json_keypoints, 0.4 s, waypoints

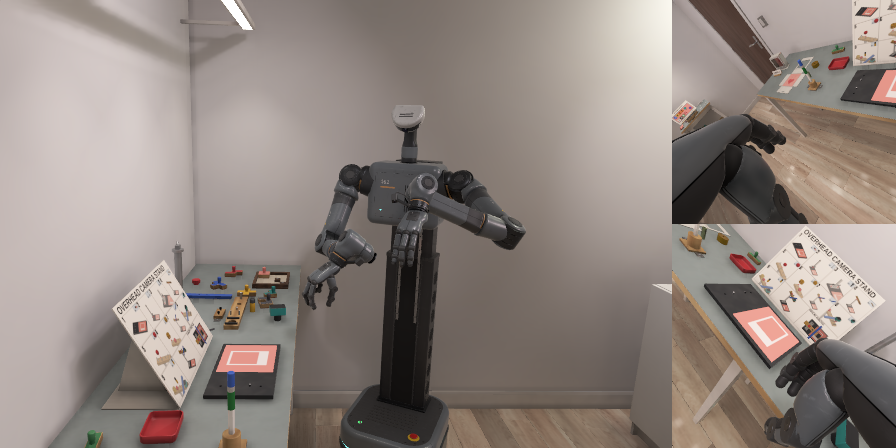R 577 -116 137, 0 0 -100, 71 -70 0, 36, tips 17 21 123, 26 73 125, 6 73 124, -13 41 66. L 586 154 335, 0 0 -100, -100 0 0, 96, tips 17 13 122, 29 -106 123, 6 -107 125, -18 -107 121. Base. Camera 1953 531 716, -90 -39 -20, -41 91 3
{"right": {"points": [576.8, -116.0, 256.8, 557.1, -95.9, 136.8, 597.0, -135.3, 136.8], "thumb": [16.9, 20.8, 123.2], "index": [25.9, 73.4, 125.1], "middle": [5.6, 73.3, 124.0], "ring": [-13.1, 40.5, 66.4]}, "left": {"points": [586.1, 154.1, 455.4, 528.2, 153.9, 335.4, 644.2, 153.9, 335.4], "thumb": [16.8, 12.6, 122.0], "index": [29.1, -106.0, 123.5], "middle": [5.6, -106.9, 124.6], "ring": [-18.0, -107.0, 121.0]}, "base": [0.0, 0.0, 0.000]}

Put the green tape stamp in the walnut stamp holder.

{"right": {"points": [576.8, -118.6, 256.2, 557.0, -98.3, 136.2, 596.9, -137.7, 136.1], "thumb": [17.0, 21.6, 123.1], "index": [25.9, 73.3, 125.1], "middle": [5.6, 73.4, 124.0], "ring": [-13.2, 40.5, 66.5]}, "left": {"points": [587.1, 151.9, 454.5, 529.1, 151.8, 334.6, 645.1, 151.9, 334.5]}, "base": [-1.6, 0.0, 0.038]}
